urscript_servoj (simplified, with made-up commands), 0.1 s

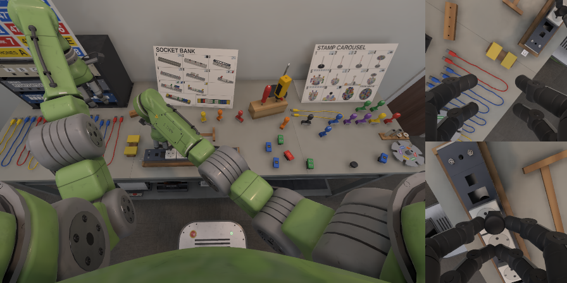R joints -44 24 47 26 139 120 -155, 472 183 127, 0 -2 -100, 94 -35 0, 18, tips 18 -19 146, 18 16 147, -18 4 147, -18 -7 146. L joints 23 23 84 8 65 -154 74, 551 397 330, 0 0 -100, -85 -52 0, 41, tips 19 28 147, 18 -29 146, -18 -29 147, -18 28 147. Torso joints 751. Base. Camera 100 1 800, 49 -1 -87, -2 -100 0
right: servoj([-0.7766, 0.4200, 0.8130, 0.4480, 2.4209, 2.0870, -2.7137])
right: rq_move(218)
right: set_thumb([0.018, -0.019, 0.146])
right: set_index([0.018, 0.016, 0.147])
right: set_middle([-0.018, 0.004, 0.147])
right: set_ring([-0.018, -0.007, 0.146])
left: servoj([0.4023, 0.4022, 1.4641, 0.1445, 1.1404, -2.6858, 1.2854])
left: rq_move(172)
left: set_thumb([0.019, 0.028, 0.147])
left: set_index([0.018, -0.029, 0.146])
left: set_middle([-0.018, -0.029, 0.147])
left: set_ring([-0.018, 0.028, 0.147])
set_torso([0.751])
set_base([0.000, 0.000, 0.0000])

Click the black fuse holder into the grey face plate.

right: servoj([-0.8396, 0.5673, 0.6956, 0.3190, 2.5196, 1.9230, -2.8319])
right: rq_move(247)
right: set_thumb([0.018, -0.011, 0.144])
right: set_index([0.018, 0.006, 0.143])
right: set_middle([-0.018, -0.006, 0.142])
right: set_ring([-0.018, 0.002, 0.142])
left: servoj([0.4012, 0.4199, 1.4739, 0.1205, 1.1507, -2.6973, 1.2966])
left: set_thumb([0.019, 0.029, 0.147])
left: set_index([0.018, -0.028, 0.147])
left: set_ring([-0.018, 0.029, 0.147])
set_torso([0.745])
set_base([0.000, 0.000, -0.0002])
